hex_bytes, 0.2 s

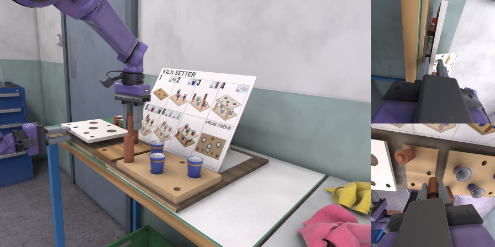R -148 193 707, 0 100 0, 89 0 -45, 27. L -401 267 811, 70 0 72, 0 -100 0, 22. Base. Camera 307, 1 25 97, 100 -6 0

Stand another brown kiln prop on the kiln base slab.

6F39DD730800800800D1A800800800800800800C3E800800800
